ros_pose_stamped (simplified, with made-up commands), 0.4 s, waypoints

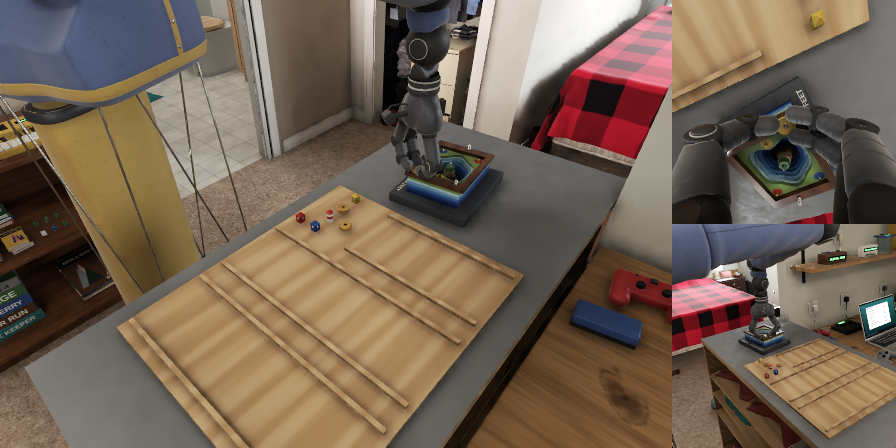R 758 53 938, 0 1 -100, -71 70 0, 8, tips 0 -17 158, 15 11 159, -15 16 160. Camera 953 -728 1438, -35 69 -63, 91 42 -4
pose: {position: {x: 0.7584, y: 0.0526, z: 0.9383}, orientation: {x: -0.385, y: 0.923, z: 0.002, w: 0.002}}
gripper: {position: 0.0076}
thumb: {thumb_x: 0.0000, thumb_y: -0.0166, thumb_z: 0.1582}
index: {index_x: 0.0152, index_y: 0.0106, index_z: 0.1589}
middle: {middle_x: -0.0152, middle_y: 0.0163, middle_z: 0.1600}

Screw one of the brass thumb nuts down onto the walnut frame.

pose: {position: {x: 0.7599, y: 0.0548, z: 0.9371}, orientation: {x: -0.252, y: 0.968, z: 0.003, w: 0.002}}
gripper: {position: 0.0000}
thumb: {thumb_x: 0.0000, thumb_y: -0.0009, thumb_z: 0.1488}
index: {index_x: 0.0152, index_y: -0.0001, index_z: 0.1529}
middle: {middle_x: -0.0152, middle_y: -0.0006, middle_z: 0.1513}
